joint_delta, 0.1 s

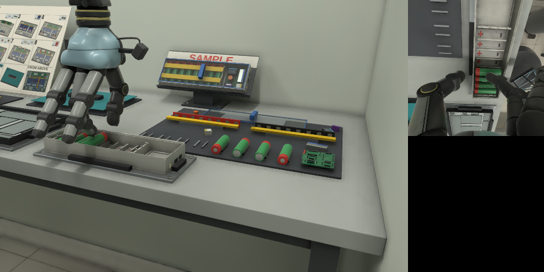R joints -63 38 -54 127 49 40 107, 539 158 59, 0 0 -100, -69 -72 0, 45, tips 0 -36 176, 30 125 157, 0 32 178, -30 125 157. Torso joints 449. Base. Camera 467 -522 269, 37 86 -34, 92 -39 2

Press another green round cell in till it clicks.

R511500513506512488482501t500499500i500500500m500500500r500500500 B500500500
